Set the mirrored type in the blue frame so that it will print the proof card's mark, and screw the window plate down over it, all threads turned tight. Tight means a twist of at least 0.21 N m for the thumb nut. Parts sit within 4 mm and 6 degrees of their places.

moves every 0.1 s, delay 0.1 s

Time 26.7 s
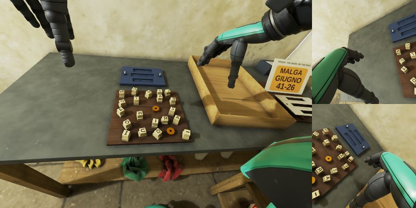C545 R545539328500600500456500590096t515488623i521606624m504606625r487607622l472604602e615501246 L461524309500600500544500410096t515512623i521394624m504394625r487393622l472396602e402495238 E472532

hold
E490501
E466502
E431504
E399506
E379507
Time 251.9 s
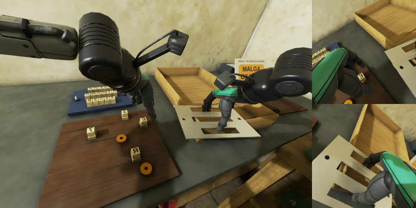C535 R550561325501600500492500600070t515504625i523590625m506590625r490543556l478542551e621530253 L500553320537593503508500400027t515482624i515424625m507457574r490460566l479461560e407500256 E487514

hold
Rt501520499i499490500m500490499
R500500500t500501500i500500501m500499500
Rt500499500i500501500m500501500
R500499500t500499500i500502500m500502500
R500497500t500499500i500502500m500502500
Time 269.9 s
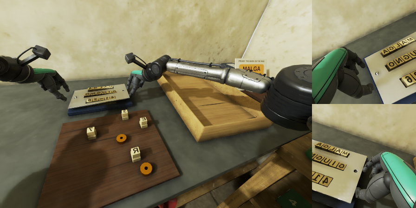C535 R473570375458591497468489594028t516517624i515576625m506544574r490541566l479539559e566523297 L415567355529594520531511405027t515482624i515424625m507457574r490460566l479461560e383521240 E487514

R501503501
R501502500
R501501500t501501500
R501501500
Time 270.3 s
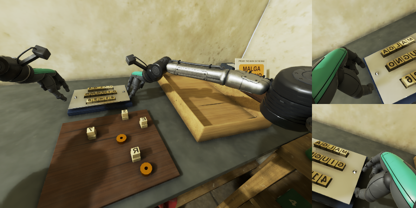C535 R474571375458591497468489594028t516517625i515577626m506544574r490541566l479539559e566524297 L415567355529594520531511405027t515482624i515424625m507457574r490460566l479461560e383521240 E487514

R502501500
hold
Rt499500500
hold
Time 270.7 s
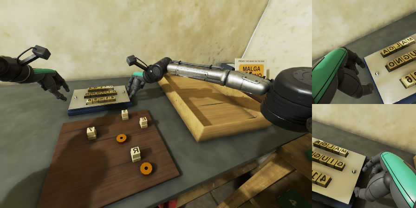C535 R474572375458591497468489594027t516518625i515577626m506544574r490541566l479539559e566524298 L415567355529594520531511405027t515482624i515424625m507457574r490460566l479461560e383521240 E487514

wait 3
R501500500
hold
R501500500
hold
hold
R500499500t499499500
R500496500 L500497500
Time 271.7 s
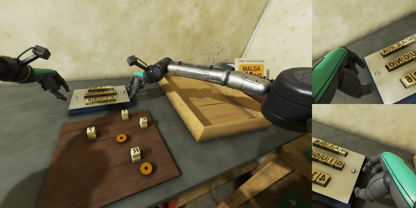C535 R475572375458591497468489594027t515518625i515577626m506544574r490541566l479539559e566524297 L415567355529594520531511405027t515482624i515424625m507457574r490460566l479461560e383521240 E487514

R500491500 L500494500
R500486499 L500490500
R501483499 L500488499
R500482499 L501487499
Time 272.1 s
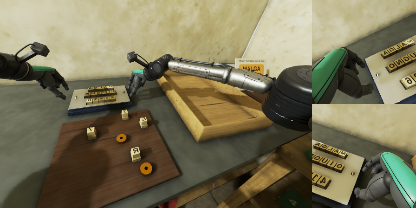C535 R475569375458591497468489594028t515517625i515577626m506544574r490541566l479539559e566523297 L414564355529594520531511405027t515482624i515424625m507457574r490460566l479461560e383520240 E487514

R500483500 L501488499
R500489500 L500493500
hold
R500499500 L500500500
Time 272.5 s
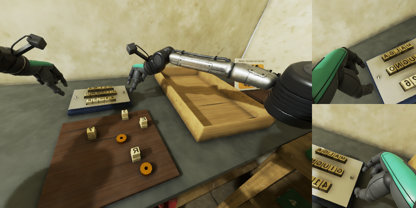C535 R475563375458591497468489594028t515517625i515577626m506544574r490541566l479539559e567521297 L414561355529594520531511405027t515482624i515424625m507457574r490460566l479461560e383519240 E487514

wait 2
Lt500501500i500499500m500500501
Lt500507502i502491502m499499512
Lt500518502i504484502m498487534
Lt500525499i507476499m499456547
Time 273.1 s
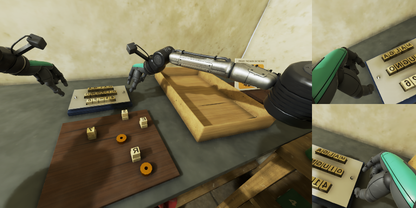C535 R475563375458591497468489594028t515517625i515577626m506544574r490541566l479539559e567521297 L415561355529594520531511405033t515486625i516418627m506457581r490460566l479461560e384519240 E487514

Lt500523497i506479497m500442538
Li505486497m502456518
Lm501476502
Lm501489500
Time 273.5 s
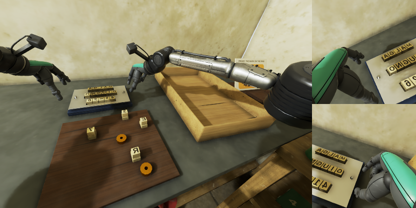C535 R475563375458591497468489594028t515517625i515577626m506544574r490541566l479539559e567521297 L414561355529594520531511405096t515512623i523394624m506402626r490460566l479461560e384519240 E487514

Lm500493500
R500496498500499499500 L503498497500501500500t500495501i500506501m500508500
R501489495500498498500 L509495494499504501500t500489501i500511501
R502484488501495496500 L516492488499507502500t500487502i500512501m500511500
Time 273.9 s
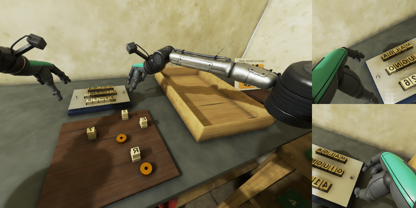C535 R475562375459591496467489594028t515517625i515577626m506544574r490541566l479539559e567521297 L415560354529594519530510405096t515510624i523398625m506400626r490460566l479461560e383519240 E487514

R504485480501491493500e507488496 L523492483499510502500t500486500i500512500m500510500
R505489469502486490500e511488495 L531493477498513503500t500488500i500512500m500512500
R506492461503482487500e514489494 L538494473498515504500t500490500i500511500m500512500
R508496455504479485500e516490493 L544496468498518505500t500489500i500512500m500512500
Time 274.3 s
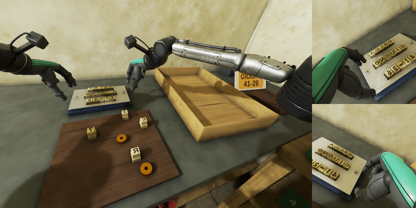C535 R477557366469595493453491588028t515517625i515577626m506544574r490541566l479539559e569517295 L425558347528595513515509402064t515493624i523414625m506414626r490460566l479461560e382518238 E487514

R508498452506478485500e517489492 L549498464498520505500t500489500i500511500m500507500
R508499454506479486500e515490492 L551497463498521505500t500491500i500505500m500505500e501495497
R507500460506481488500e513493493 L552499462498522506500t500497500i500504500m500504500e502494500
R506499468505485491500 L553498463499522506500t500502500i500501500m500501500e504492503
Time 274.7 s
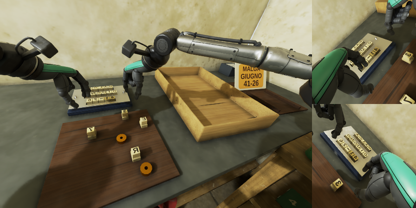C535 R480557347491599495429497570028t515517625i515577626m506544574r490541566l479539559e576513292 L444557332522597504487507401043t515482625i523424626m506423626r490460566l479461560e382517235 E487514

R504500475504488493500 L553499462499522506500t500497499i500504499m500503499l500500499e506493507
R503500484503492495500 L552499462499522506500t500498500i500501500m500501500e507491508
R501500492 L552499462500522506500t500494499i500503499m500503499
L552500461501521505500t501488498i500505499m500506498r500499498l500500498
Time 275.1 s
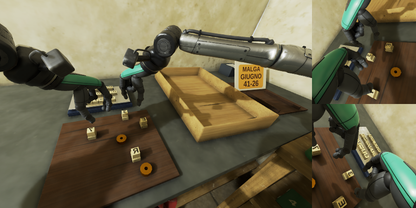C535 R482557339500600500419500559028t515517625i515577626m506544574r490541566l479539559e579511291 L465557316513599498457504410039t515480624i523427625m506426625r490460566l478461559e384514237 E487514

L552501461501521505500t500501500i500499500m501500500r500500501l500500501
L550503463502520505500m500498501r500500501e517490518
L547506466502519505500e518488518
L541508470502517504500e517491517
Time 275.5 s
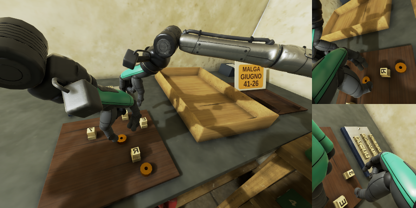C535 R482557339500600500419500559028t515517625i515577626m506544574r490541566l479539559e580511290 L485558300505600498433502426037t515479624i523427625m506427625r490460566l478461560e389509243 E487514

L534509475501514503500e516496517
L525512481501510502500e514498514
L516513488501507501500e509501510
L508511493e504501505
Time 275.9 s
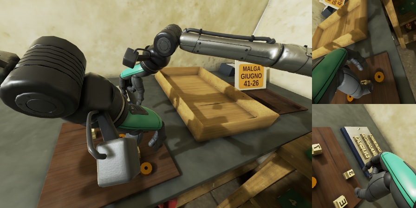C535 R482557339500600500419500559028t515517625i515577626m506544574r490541566l479539559e579511290 L497562291500600500421500439039t515481624i523426625m506426625r490460566l478461560e396507250 E487514

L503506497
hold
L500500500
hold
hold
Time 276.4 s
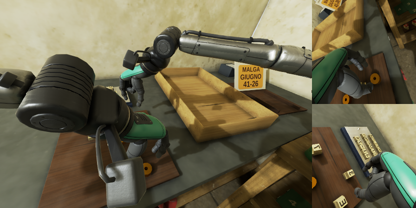C535 R482557339500600500419500559028t515517625i515577626m506544574r490541566l479539559e579511291 L499565290500600500420500440039t515481624i523426625m506426625r490460566l478461560e397507252 E487514

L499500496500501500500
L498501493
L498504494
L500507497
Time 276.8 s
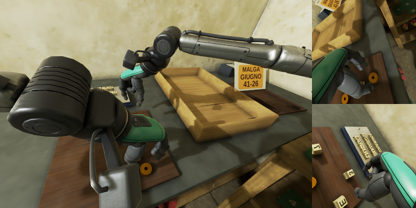C535 R482557339500600500419500559028t515517625i515577626m506544574r490541566l479539559e579511291 L498566289500600500419500441039t515481624i523426625m506426625r490460566l478461560e397508251 E487514

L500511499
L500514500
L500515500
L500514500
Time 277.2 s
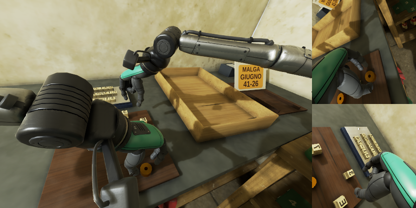C535 R482557339500600500419500559028t515517625i515577626m506544574r490541566l479539559e579511291 L498571288500600500419500441039t515481624i523426625m506426625r490460566l478461560e396509252 E487514

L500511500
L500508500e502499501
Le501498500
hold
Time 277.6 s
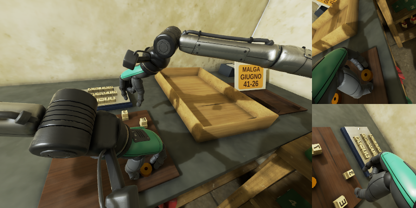C535 R482557339500600500419500559028t515517625i515577626m506544574r490541566l479539559e579511290 L498575288500600500419500441039t515481624i523426625m506426625r490460566l478461560e397511253 E487514

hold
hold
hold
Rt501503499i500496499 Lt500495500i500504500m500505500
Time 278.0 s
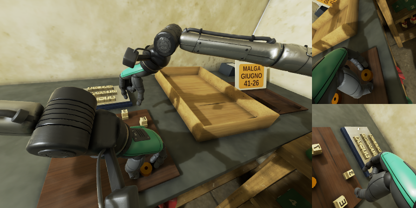C535 R482557338500600500419500559028t515517625i515577626m506544574r490541566l479539559e580511290 L498574288500600500419500441039t515481624i523426625m506426625r490460566l478461560e397510253 E487514

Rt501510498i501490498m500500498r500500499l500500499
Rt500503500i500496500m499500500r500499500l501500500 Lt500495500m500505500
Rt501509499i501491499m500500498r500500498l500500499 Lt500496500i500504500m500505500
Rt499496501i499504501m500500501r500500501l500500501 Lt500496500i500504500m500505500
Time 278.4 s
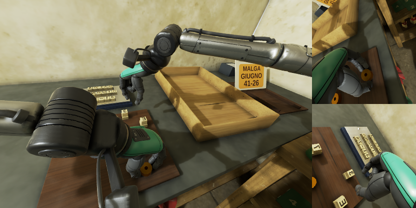C535 R482557339500600500419500559019t515523624i516570625m506544574r490540566l479539559e580511290 L498574288500600500419500441030t515476624i523430625m506431625r490460566l478461560e397510253 E487514

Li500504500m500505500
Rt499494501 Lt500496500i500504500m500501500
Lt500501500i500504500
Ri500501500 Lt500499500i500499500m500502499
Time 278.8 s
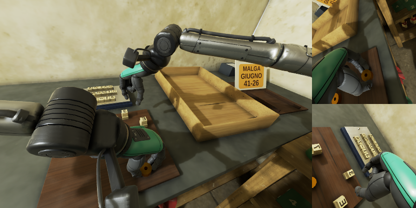C535 R482557339500600500419500559023t515520624i515573626m506544574r490540566l478539560e580511290 L498574288500600500419500441024t515474625i523434625m506434626r490460566l478461560e397510253 E487514

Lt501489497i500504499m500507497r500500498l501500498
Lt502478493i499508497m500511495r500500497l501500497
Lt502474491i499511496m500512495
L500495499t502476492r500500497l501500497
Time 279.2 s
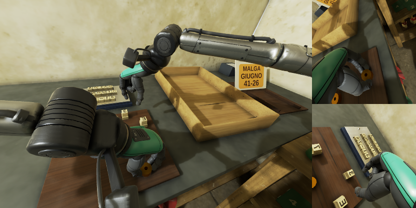C535 R482557338500600500419500559025t515519625i515574626m506544574r490540566l478539560e580511290 L498574288500600500419500441021t515472624i524435625m506435625r490460564l479461558e397510253 E487514

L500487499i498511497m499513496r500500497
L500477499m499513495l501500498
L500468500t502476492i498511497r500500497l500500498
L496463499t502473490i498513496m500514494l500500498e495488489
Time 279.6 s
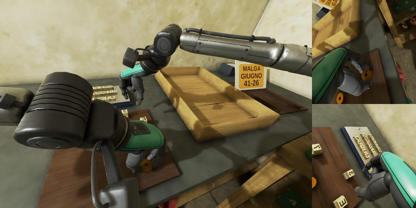C535 R482557338500600500419500559025t515519625i515574626m506544574r490540566l478539560e580511290 L498568288500600500419500441021t515472624i524435625m506436625r491460561l480461555e397509252 E487514

L490461498r500500497l500500498e492489485
L480461495l500499498e485494479
L470464492r499499498e480501474
L459467491e473506465
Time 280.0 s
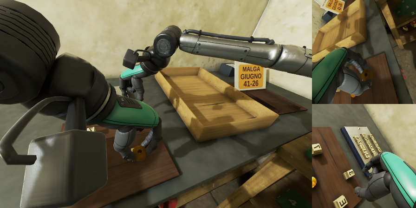C535 R482557339500600500419500559025t515519625i515574626m506544574r490540566l478539560e579511290 L492553287500600500419500441021t515472624i524435625m506436625r491460558l479460553e393505246 E487514

L450473488e470513459
R500499495 L446479487r500499499l500499499e470519456
R499498487 L445487487e474522456
R499499478 L449494488e479522458
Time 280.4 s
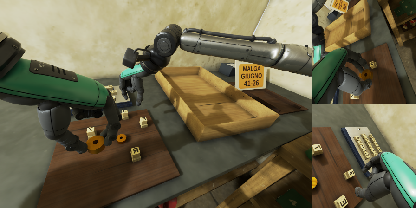C535 R482557337500600500419500559025t515519625i515574626m506544574r490540566l478539560e580511290 L473543283501600501419501441021t515472624i524435625m506436625r490459557l478459552e382510230 E487514

R498499471 L456498490r500498499l500499499
R498500463 L465500491
R497500456499500500500e508492493 L473501494
R497499452e507489492 L486500497
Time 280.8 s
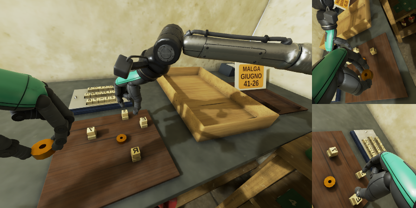C535 R481557325500600501419500559025t515519625i515574626m506544574r490540566l478539560e583509288 L456542279500600501419501441021t515472624i524435625m506436625r490457556l478458551e375518215 E487514

R497500451e506490493 L502500500
R497501454e503492495 L510500501
R498502461e501492496
R498503469
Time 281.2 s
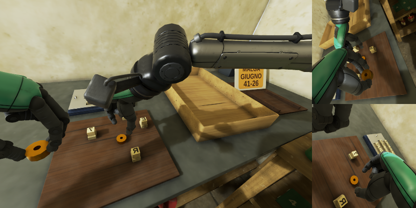C535 R480557306500600500419500559025t515519625i515574626m506544574r490540566l478539560e585505286 L456542279500600500419500441021t515472624i524435625m506436625r490457556l478458551e374519214 E487514

R498503476 L500499500
R499504484
hold
hold
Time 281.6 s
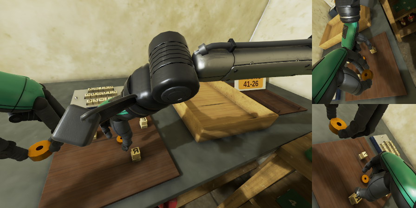C535 R479559298500600500419500559025t515519625i515574626m506544574r490540566l478539560e584504285 L456542279500600500419500441021t515472624i524435625m506436625r490457556l478458551e374519214 E487514

hold
hold
B502501499
B509504495
B518507490
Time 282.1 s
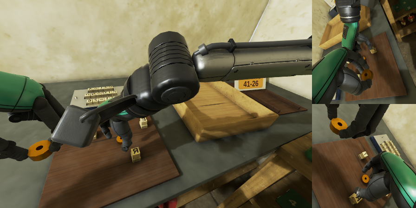C535 R479559298500600500419500559025t515519625i515574626m506544574r490540566l478539560e584504285 L456542279500600500419500441021t515472624i524435625m506436625r490457556l478458551e374519215 E487514

B526510487
B528510486
B525510487
B517507491
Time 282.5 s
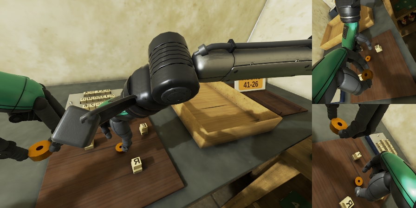C535 R479559298500600500419500559025t515519625i515574626m506544574r490540566l478539560e585504285 L456543279500600500419500441021t515472624i524435625m506436625r490457556l478458551e374519214 E487514

hold
hold
hold
hold
